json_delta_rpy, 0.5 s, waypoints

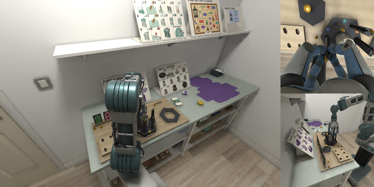R 452 -226 177, 0 0 -100, -80 -60 0, 14, tips 0 -14 157, 17 0 157, 0 19 157, -16 0 157. Base. Camera 8 107 752, 63 -52 -58, -64 -77 0

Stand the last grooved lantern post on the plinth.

{"arm": {"position": {"x": 1.9, "y": 1.9, "z": -12.6}, "rotation": {"roll": 0.0, "pitch": 0.0, "yaw": 0.5}, "grip": 0.00, "thumb": {"thumb_x": 0.0, "thumb_y": 13.1, "thumb_z": -7.0}, "index": {"index_x": -25.0, "index_y": 4.0, "index_z": -15.9}, "middle": {"middle_x": 1.0, "middle_y": -26.8, "middle_z": -16.7}, "ring": {"ring_x": 25.1, "ring_y": 4.0, "ring_z": -16.0}}, "base": {"forward": 0.1, "left": 0.0, "turn_left": 0.0}}
